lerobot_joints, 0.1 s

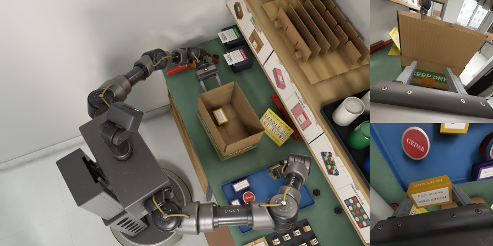R joints 101 37 -122 77 -55 22 -126, 613 -320 95, 4 23 -97, -99 16 0, 85. L joints 72 27 -133 36 83 70 -48, 592 183 138, -18 -96 -24, -98 18 0, 70. Torso joints 687. Base. Camera 60 -424 1535, 20 35 -91, 84 -55 -3
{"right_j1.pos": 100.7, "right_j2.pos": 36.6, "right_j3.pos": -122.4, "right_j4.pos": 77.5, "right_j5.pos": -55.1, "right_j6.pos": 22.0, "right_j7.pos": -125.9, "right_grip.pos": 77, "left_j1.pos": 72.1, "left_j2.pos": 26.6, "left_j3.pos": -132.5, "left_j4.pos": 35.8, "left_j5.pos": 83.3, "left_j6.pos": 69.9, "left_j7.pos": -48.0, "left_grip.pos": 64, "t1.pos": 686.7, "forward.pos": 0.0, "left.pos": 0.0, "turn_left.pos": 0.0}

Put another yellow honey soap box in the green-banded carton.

{"right_j1.pos": 106.7, "right_j2.pos": 40.2, "right_j3.pos": -118.0, "right_j4.pos": 89.1, "right_j5.pos": -55.4, "right_j6.pos": 22.5, "right_j7.pos": -117.0, "right_grip.pos": 68, "left_j1.pos": 72.2, "left_j2.pos": 26.7, "left_j3.pos": -132.6, "left_j4.pos": 35.8, "left_j5.pos": 83.5, "left_j6.pos": 69.8, "left_j7.pos": -47.9, "left_grip.pos": 64, "t1.pos": 686.1, "forward.pos": 0.0, "left.pos": 0.0, "turn_left.pos": 0.0}
